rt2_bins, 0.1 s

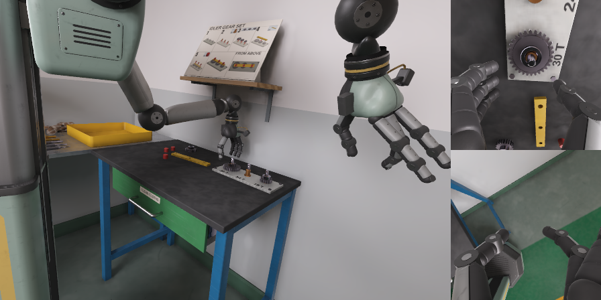R 477 -426 1066, 42 -3 -91, -9 -100 -1, 50, tips 0 -35 145, 23 102 129, 0 33 147, -23 103 129. L 588 225 863, 2 -1 -100, -94 -33 -1, 80, tips 0 50 145, 23 -47 147, 0 -48 146, -23 -47 147. Base. Camera 36 -644 1153, 51 82 -25, 86 -49 11

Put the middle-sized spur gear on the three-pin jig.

0 128 128 128 128 128 128 154 128 128 128 128 128 128 128 128 128 128 128 128 126 139 128 128 128 128 94 128 128 128 128 128 128 128 128 128 128 128 128 128 128 128
